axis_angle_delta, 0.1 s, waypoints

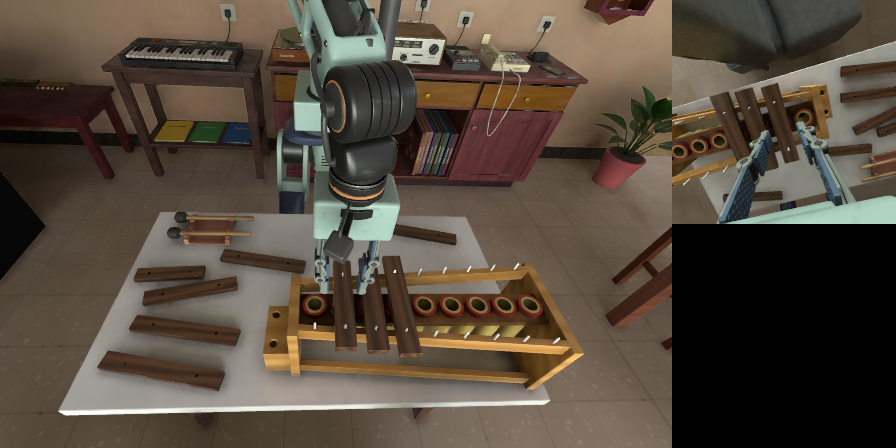R 596 1 969, 0 -1 -100, -1 -100 1, 45. Base. Camera 882 -42 1376, -71 6 -71, 3 100 5

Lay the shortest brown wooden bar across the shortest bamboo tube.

position: -2.9 -6.6 2.2; rotation: 0.00 0.01 -1.00 11.8
base: 0.0 0.0 0.0
